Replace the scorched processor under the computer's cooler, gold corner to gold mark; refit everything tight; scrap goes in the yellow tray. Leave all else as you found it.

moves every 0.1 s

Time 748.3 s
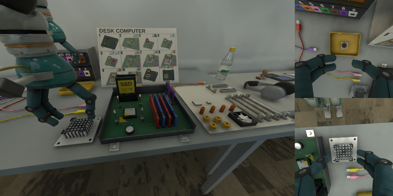C533 R453545295500600500401500487065t500458646i512540647m488540647e525469292 L417527352498600509598500520033t500526630i512476631m488475631e403467273 E492533

R500501500i500501500m500500499
R500506500i500501500m500501500
R500511499
R500514500
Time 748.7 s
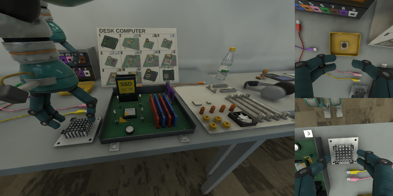C533 R453548295500600500401500487064t500459646i512540647m488540647e525470292 L417527352498600509598500520033t500526630i512476631m488475631e403467273 E492533

R500515500
R500514500
R500511500t500504500i500496500m500496500
Rt500505500i500495500m500495500
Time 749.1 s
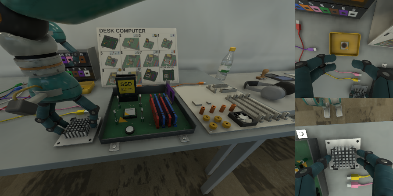C533 R453553295500600500401500487063t500460646i512539647m488540647e524474291 L417527352498600509598500520033t500526630i512476631m488475631e403467273 E492533

R500502500t500505500i500495500m500495500
Rt500505500i500495500m500495500
Rt500505500i500495500m500495500
Rt500501500i500495500m500495500
Rt500504499i500497499m500497499
